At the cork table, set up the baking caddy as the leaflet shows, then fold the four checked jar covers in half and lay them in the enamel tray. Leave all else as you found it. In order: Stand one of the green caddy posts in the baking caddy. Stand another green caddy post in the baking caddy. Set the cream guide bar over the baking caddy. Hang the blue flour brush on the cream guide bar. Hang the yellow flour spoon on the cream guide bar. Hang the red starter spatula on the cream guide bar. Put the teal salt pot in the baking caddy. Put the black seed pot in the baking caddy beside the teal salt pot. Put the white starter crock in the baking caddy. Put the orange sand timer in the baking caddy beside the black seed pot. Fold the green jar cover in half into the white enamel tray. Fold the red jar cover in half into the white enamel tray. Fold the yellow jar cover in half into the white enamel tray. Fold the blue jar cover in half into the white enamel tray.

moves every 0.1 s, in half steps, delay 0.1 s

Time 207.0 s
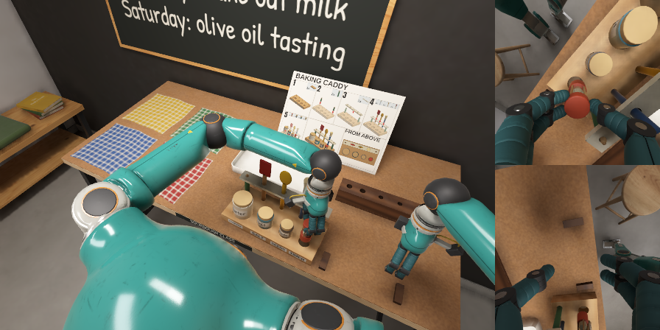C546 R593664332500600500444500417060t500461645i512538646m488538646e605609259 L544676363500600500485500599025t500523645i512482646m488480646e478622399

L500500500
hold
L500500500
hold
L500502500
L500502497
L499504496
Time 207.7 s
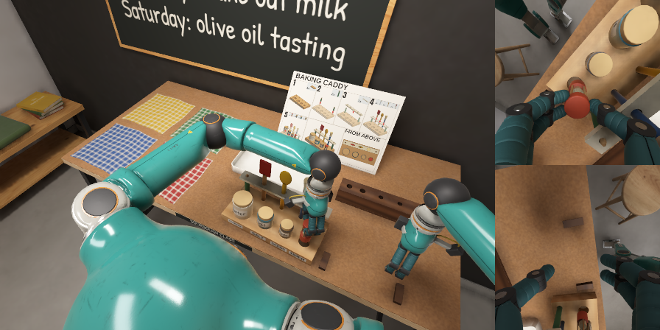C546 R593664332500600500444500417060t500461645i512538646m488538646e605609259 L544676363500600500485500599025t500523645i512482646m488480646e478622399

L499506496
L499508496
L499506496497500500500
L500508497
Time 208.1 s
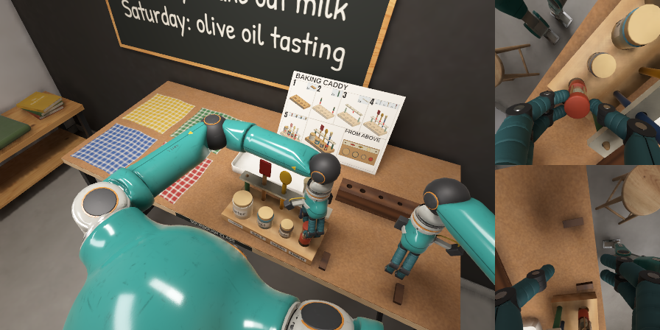C546 R593664332500600500444500417060t500461645i512538646m488538646e605609259 L544678362500600499485501599025t500523645i512482646m488480646e478623399

L500508500
L500510500
L499510498
L499508498
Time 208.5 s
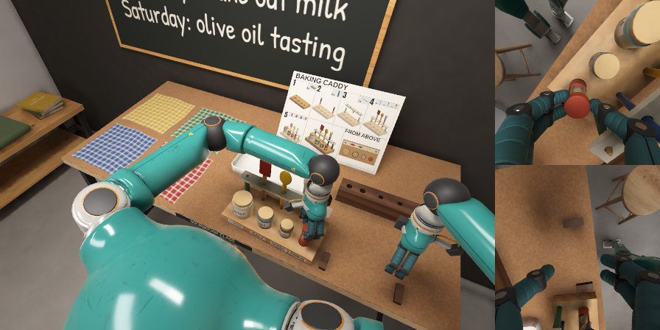C546 R593664332500600500444500417060t500461645i512538646m488538646e605609259 L544680362500600499485501599025t500523645i512482646m488480646e478624399

L500506500
hold
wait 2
L500502500
L500506500
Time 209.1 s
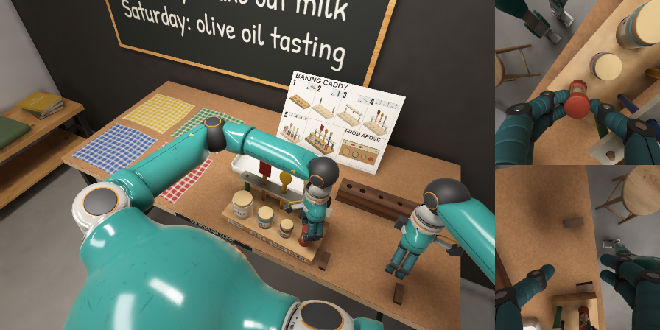C546 R593664332500600500444500417060t500461645i512538646m488538646e605609259 L544681362500600499485501599025t500523645i512482646m488480646e478625399

L500510500
L500512500
L500514500
L500514500
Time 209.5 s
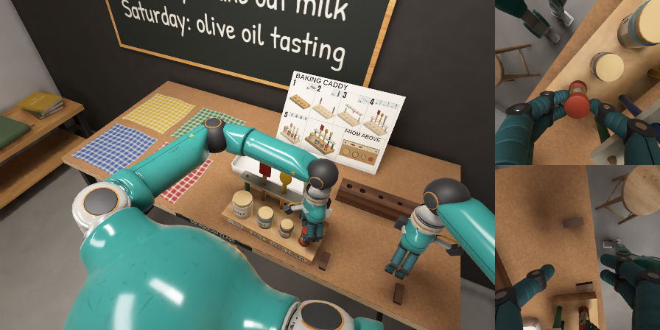C546 R593664332500600500444500417060t500461645i512538646m488538646e605609259 L544683362500600499485501599025t500523645i512482646m488480646e478626399

L500512500
L500510500
hold
hold
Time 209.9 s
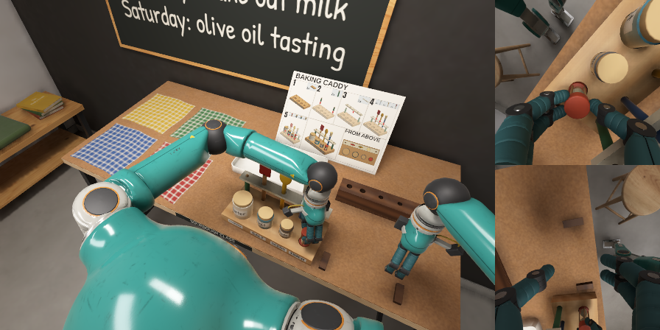C546 R593664332500600500444500417060t500461645i512538646m488538646e605609259 L544685362500600499485501599025t500523645i512482646m488480646e478627399

L501502502
Lt500491498i500507498m500508498
Lt500497499i500502499m500503499
L498500501t500501500i500499500m500499500
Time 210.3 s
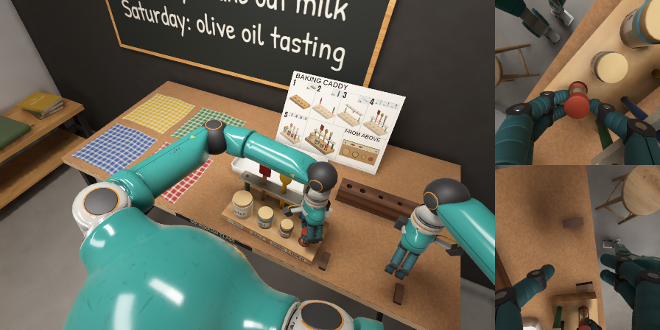C546 R593664332500600500444500417060t500461645i512538646m488538646e605609259 L544685362500600499485501599027t500524645i512481646m488479646e478627399

Lt500502500i500498500m500498500
Lt500503500i500497500m500497500
Lt500504500i500496500m500496500
Lt500507500i500490500m500493500
Lt500504500i500492500
hold
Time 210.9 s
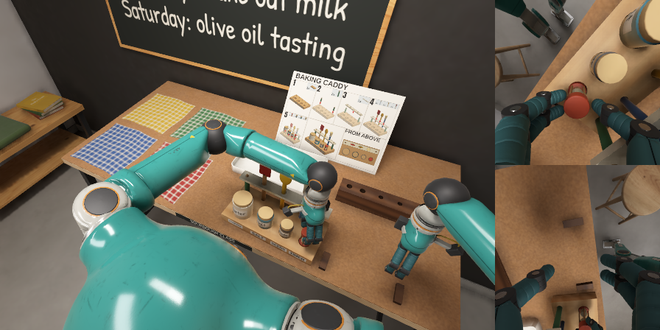C546 R593664332500600500444500417060t500461645i512538646m488538646e605609259 L544685362500600499485501599039t500530645i512474647m488473647e478627399

hold
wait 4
R500498500t500505500i500495500m500495500 L500498500
R500494500 L500492500
R501488502t500502500i500498500m500498500 L500482500
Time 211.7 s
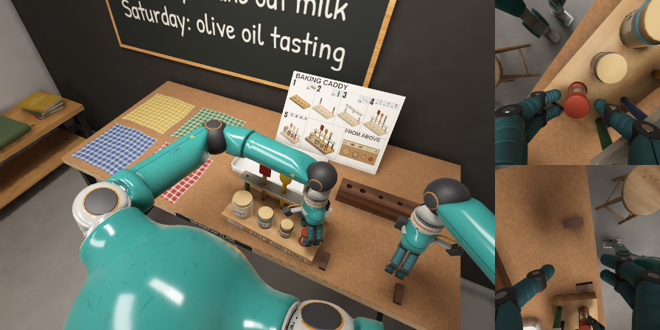C546 R593664332500600500444500417059t500461645i512537646m488537646e605609259 L544685362500600499485501599043t500531645i512470647m488470647e478627399

R501482502t500511498i500491499m500491499 L499472498
R501476504t500504500i500497500m500497500 L500464497
R502474503t500511498i500492499m500492499 L500460497t500504500i500497500m500497500
R502474503t500496502i500503501m500503501 L499456498
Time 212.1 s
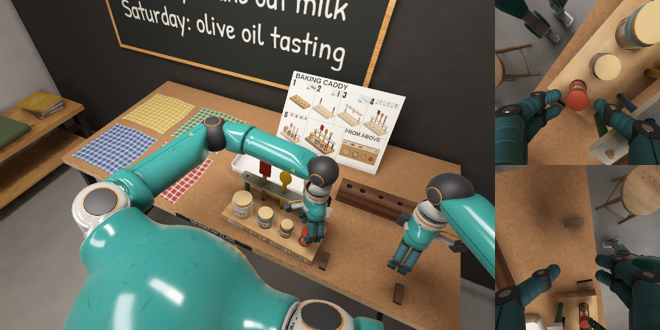C546 R593660333500600500444500417043t500470644i512530646m488530646e605608260 L544678362500600499485501599043t500531645i512470647m488470647e478622399

R502472503t500495501 L497448500t500503500i500497500m500497500
R502474503 L496438501
R502474503m500502500 L494430502
R501474504 L493424501
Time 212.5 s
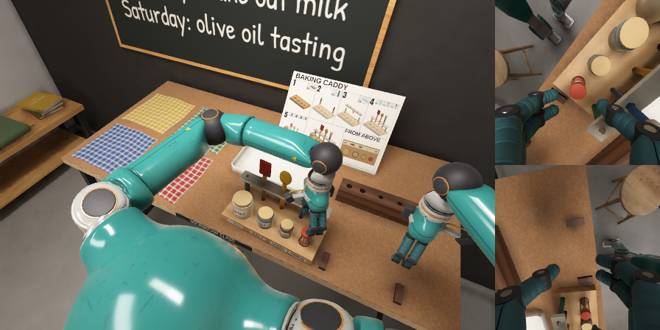C546 R593654333500600500444500417049t500467645i512533647m488533647e605608261 L543665362500600499485501599049t500534645i512467646m488467647e478615399

R501474504 L493422501
R501474502 L491424502e491440492
R501474504 L491426505e487432490
R495476514 L487438515501504502500
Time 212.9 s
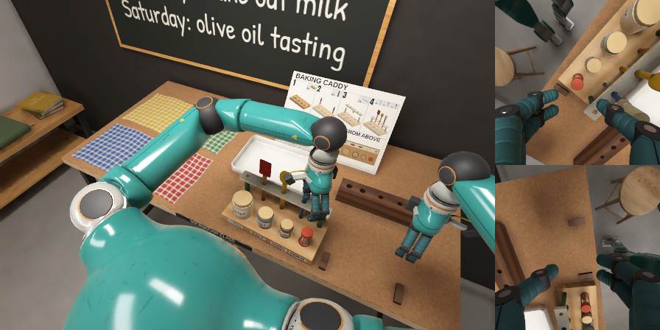C546 R594648334500600500444500417050t500466645i512533647m488533647e605608263 L541649362500600499485501599050t500534645i512467646m488467647e476602397

R488480527500498500500 L480456530501510502500e475468507
R477486548 L476476551500514500500e459472519
R466492567499496498500 L472492565500520500500
R459496577e505508595 L468502570500522500500
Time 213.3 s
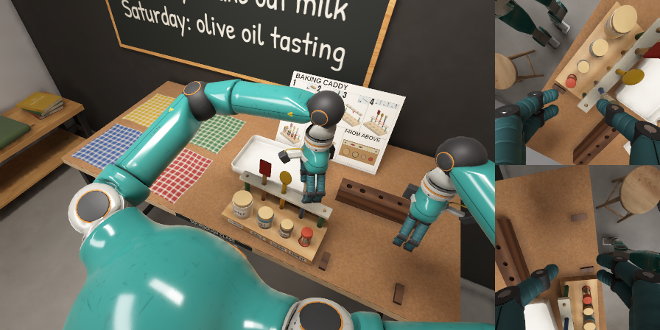C546 R590644342500600500445500417050t500466645i512533647m488533647e608612277 L537640370500600500493500600050t500534645i512467646m488467647e468597401

R457496579500496500500e495488585 L467502571500522500500
R456498580e488482583 L465502573500522500500
R457498579500496500500e484486583 L467504571500522500500e452496522
R457496579502496499500e477480578 L469502572500522500500e453492518
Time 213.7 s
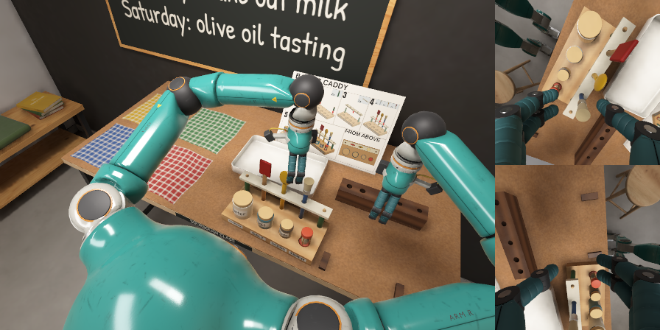C546 R581643359500600499447499415050t500466645i512533647m488533647e605609296 L530641386500600499510501599050t500534645i512467646m488467647e458598407

R457498579502496499500e473484579 L469500572500522500500e458502517
R457496579501496502500e468488580 L468502573500524500500
R457498579501496502500e464482574 L467504571500524500500
R457498581502496499500e458482573 L467502571502522499500
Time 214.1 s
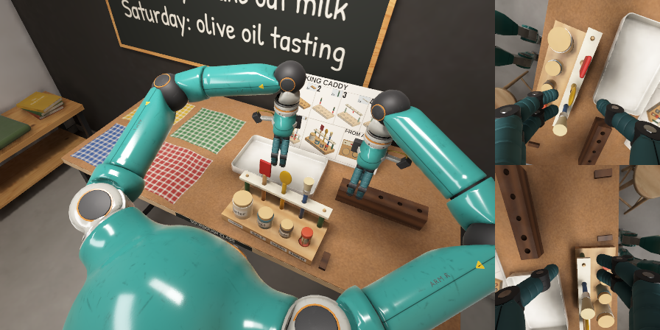C546 R571643376499600499450499413050t500466645i512533647m488533647e598605313 L523641402500600499528501596050t500534645i512467646m488467647e449600411

R457496579502496499500e454488574 L468500570502522499500
R459500572500496500500 L470506566501520502500
R466494564503496500500 L475498560503518500500
R477500543 L482500539500512500500
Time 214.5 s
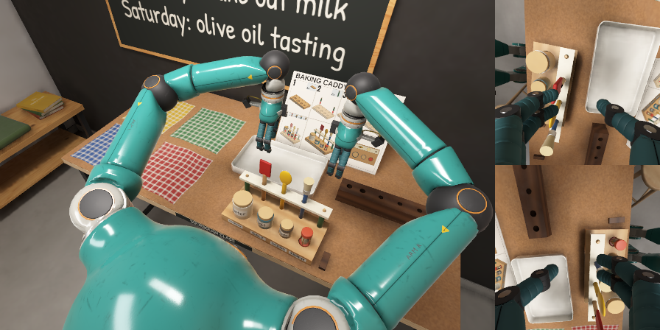C546 R563642391500600499452499412050t500466645i512533647m488533647e590603325 L516641415500600500541500591050t500534645i512467646m488467647e444601412

R487500523 L490500520500508500500
R496498508 L498500507
R500500503500500500500
R500500500
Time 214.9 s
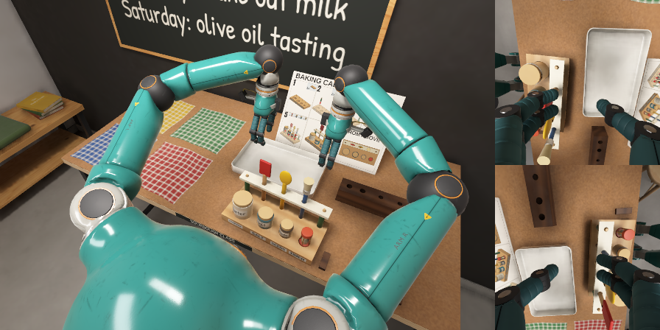C546 R560641398500600500453500412050t500466645i512533647m488533647e586604331 L514641421500600500547500588050t500534645i512467646m488467647e442602413

hold
hold
B501501500
B501504500
B502507500
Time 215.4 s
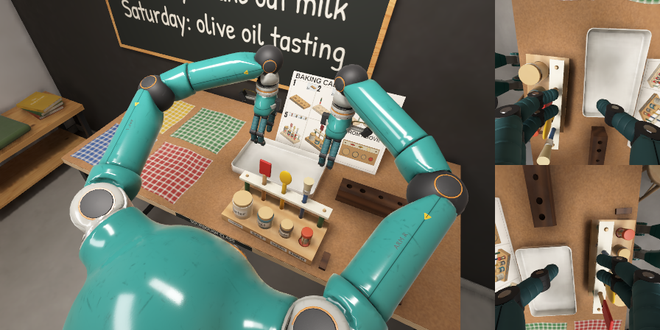C546 R560641398500600500453500412050t500466645i512533647m488533647e585604331 L514641421500600500547500588050t500534645i512467646m488467647e442602413

B502510500
B503513500
R500500500 B503515500
B504518500
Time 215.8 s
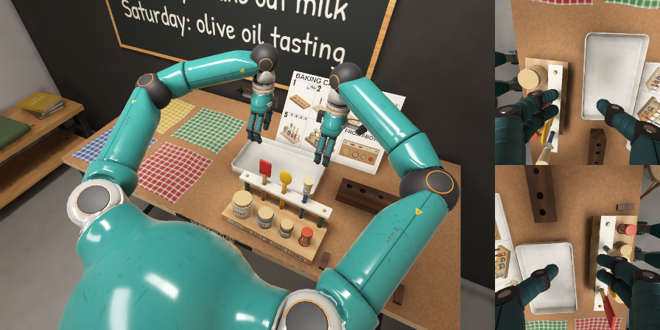C546 R557641401500600500453500412050t500466645i512533647m488533647e582604334 L511641424500600500547500588050t500534645i512467646m488467647e439602416

B505521500
B506523500
B506525500
B506527500
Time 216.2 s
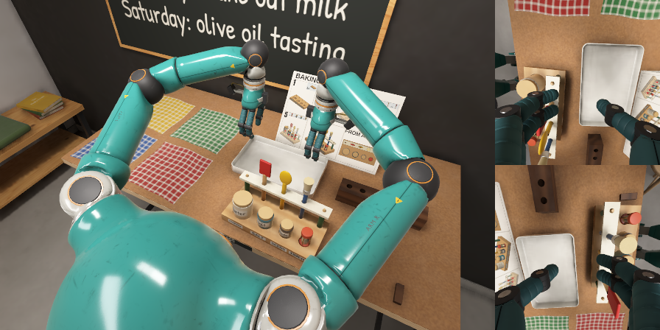C546 R549641408500600500453500412050t500466645i512533647m488533647e574604342 L503641431500600500547500588050t500534645i512467646m488467647e430602424

B506530500
B507531500
B508533500
B508534500
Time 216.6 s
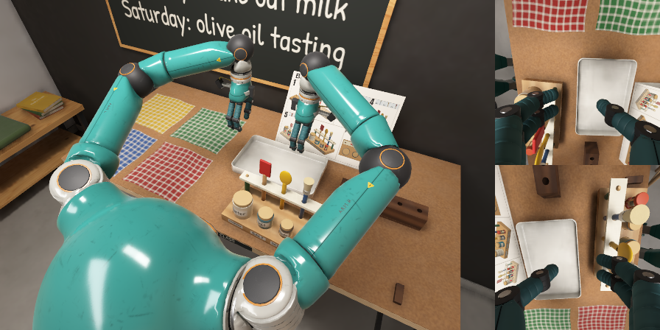C546 R539641417500600500453500412050t500466645i512533647m488533647e564604352 L493641440500600500547500588050t500534645i512467646m488467647e420602434

B508536500
B508537500
B509538500
B509538500
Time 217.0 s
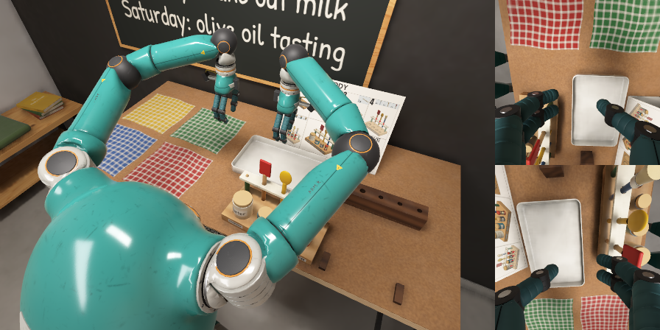C546 R527641428500600500453500412050t500466645i512533647m488533647e551604363 L481641451500600500547500588050t500534645i512467646m488467647e408602445

B509539500
B509540500
B509540501
B509539501
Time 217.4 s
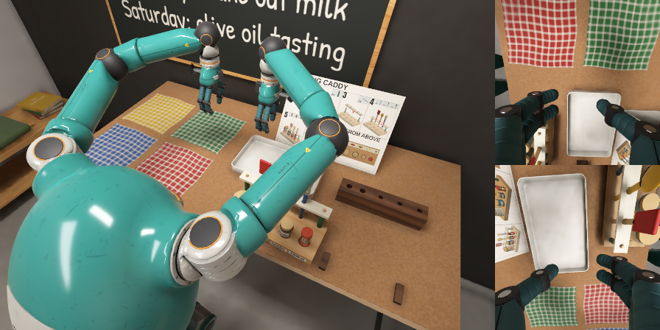C546 R514641440500600500453500412050t500466645i512533647m488533647e538604375 L468641463500600500547500588050t500534645i512467646m488467647e394602457

B509538500
B509539499
B509538500
B509537500
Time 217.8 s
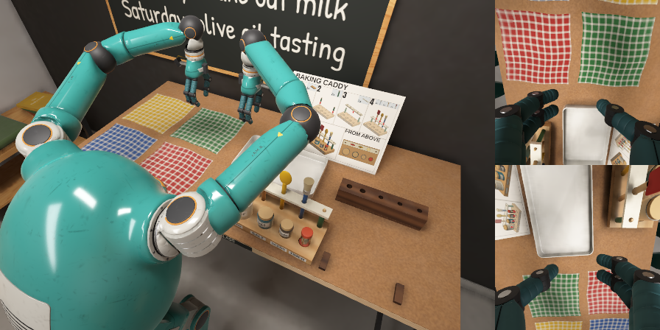C546 R502642452500600500453500412050t500466645i512533647m488533647e526604387 L456641475500600500547500588050t500534645i512467646m488467647e382602469

B508536500
B508535500
B508533500
B507531500
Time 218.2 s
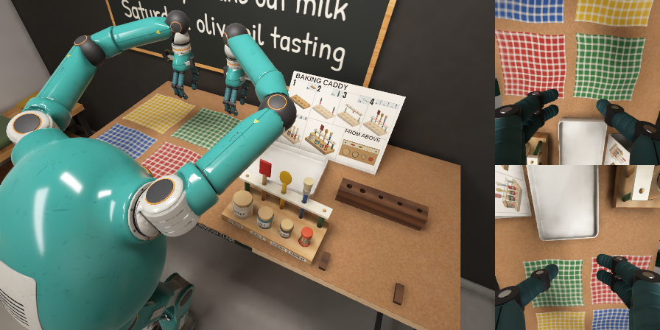C546 R489641463500600500453500412050t500466645i512533647m488533647e514604398 L444641486500600500547500588050t500534645i512467646m488467647e370602479

B506529500
B506527500
B506525500
B506523500
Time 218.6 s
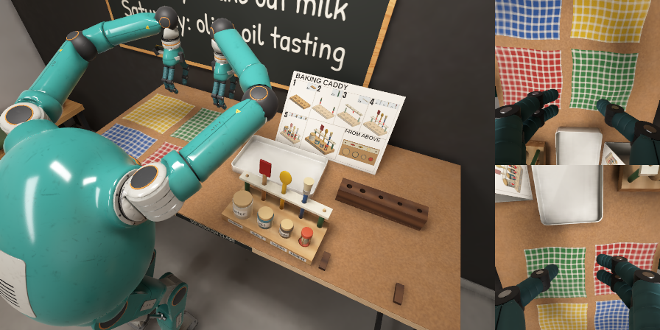C546 R480641472500600500453500412050t500466645i512533647m488533647e505604406 L434641495500600500547500588050t500534645i512467646m488467647e361602488

B505520500
B504518500
B503515500
B503512500
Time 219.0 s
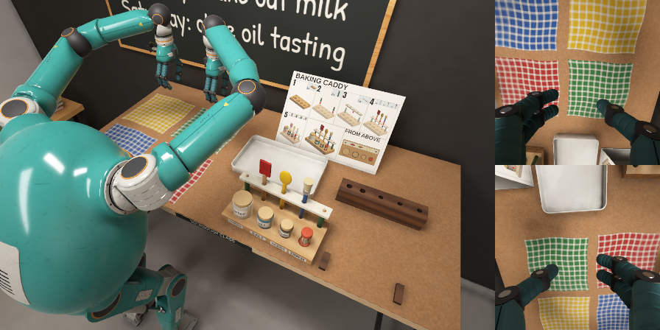C546 R474642478500600500453500412050t500466645i512533647m488533647e499604412 L428642501500600500547500588050t500534645i512467646m488467647e355602493

B502510500
B502507500
B501504500
hold
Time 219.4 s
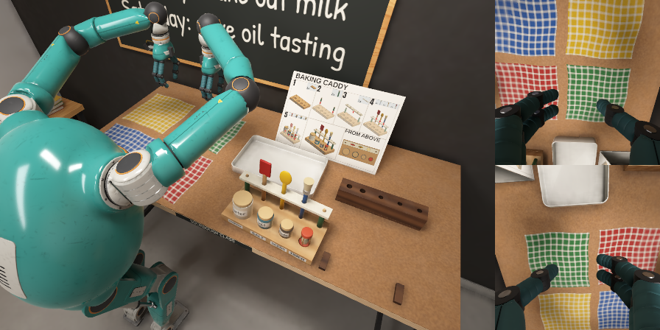C546 R471641481500600500453500412050t500466645i512533647m488533647e497604414 L425642504500600500547500588050t500534645i512467646m488467647e353602496

hold
hold
hold
hold
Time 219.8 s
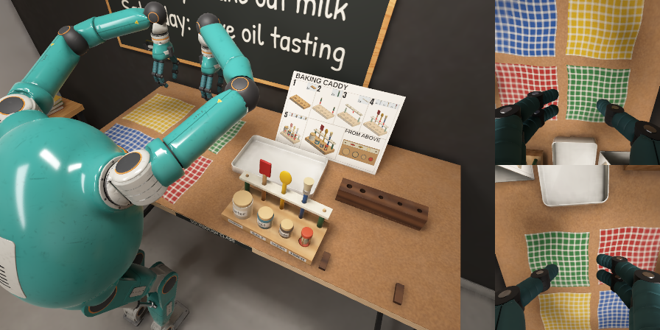C546 R471641480500600500453500412050t500466645i512533647m488533647e497604414 L425641504500600500547500588050t500534645i512467646m488467647e353602496

R502510503 L502510503
R505522509 L505522509
R509546518 L509546518
R512566526 L515564526
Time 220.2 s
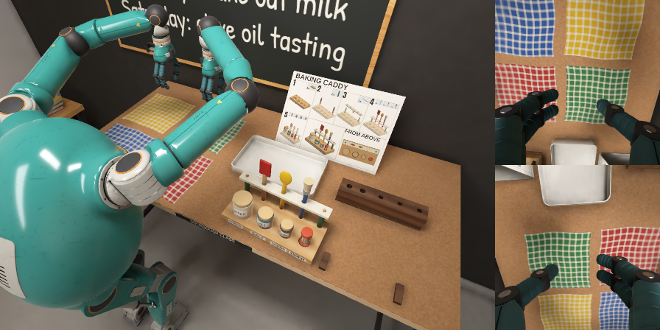C546 R472646483500600500453500412050t500466645i512533647m488533647e497606415 L426647506500600500547500588050t500534645i512467646m488467647e353605496

R515578529 L517578532
R517580532500500500500 L519578534
R516582531 L517580532500500500500
R516580531e488534517 L519580531
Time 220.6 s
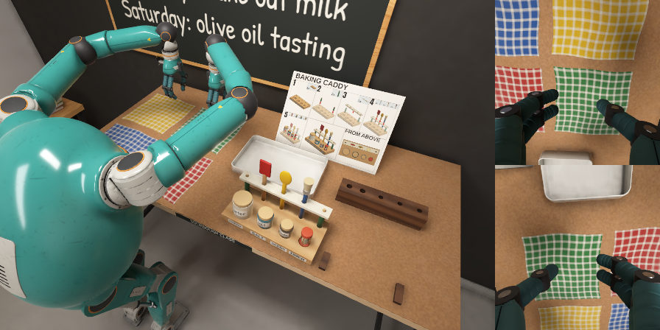C546 R475664489500600499453499412050t500466645i512533647m488533647e495616419 L430664513499600500547501588050t500534645i512467646m488467647e357614497

R516580531500500500500 L519580531
R516580531 L517580532500500500500
R515578526 L515580529
R512570521 L514570525
